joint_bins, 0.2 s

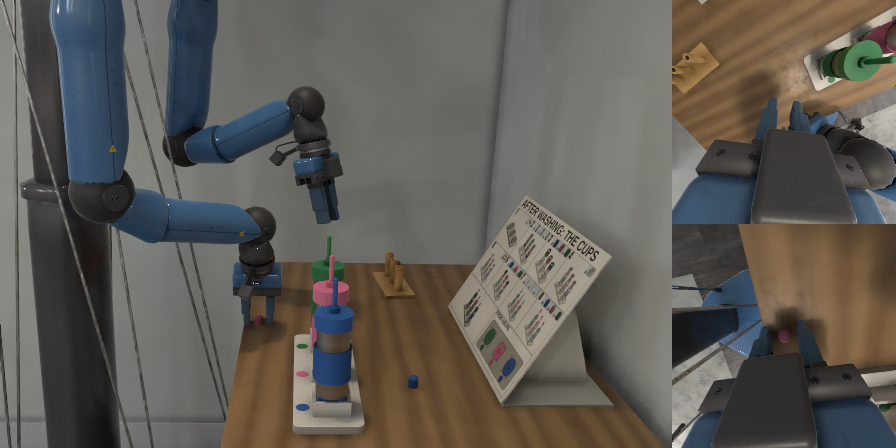R joints -54 -7 84 14 -66 -53, 238 86 17, -6 29 -95, 97 22 1, 37. L joints -17 -14 131 0 -102 -8, 370 125 232, 24 -8 -97, -42 -91 -3, 21. Torso joints 817. Base. Camera 607 -1188 586, -16 95 -27, 98 17 3

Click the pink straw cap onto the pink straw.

128 128 128 128 127 128 21 128 128 128 128 128 128 56 128 128 128 128
